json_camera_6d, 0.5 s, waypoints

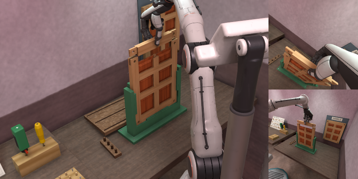R 90 -225 1505, 11 88 46, -69 -27 68, 18, tips 23 48 178, 31 88 177, 6 86 175, -14 57 94, -31 55 85. Base. Camera 1133, -5 -83 -55
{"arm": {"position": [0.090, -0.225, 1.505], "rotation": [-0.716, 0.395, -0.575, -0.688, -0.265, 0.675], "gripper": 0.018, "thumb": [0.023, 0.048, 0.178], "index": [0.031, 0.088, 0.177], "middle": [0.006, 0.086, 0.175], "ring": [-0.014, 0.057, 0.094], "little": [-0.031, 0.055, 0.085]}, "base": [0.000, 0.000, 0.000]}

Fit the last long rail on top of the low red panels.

{"arm": {"position": [0.091, -0.205, 1.518], "rotation": [-0.727, 0.392, -0.563, -0.677, -0.278, 0.681], "gripper": 0.003, "thumb": [0.025, 0.077, 0.168], "index": [0.030, 0.074, 0.172], "middle": [0.006, 0.076, 0.170], "ring": [-0.014, 0.057, 0.094], "little": [-0.030, 0.055, 0.085]}, "base": [0.000, 0.000, 0.000]}
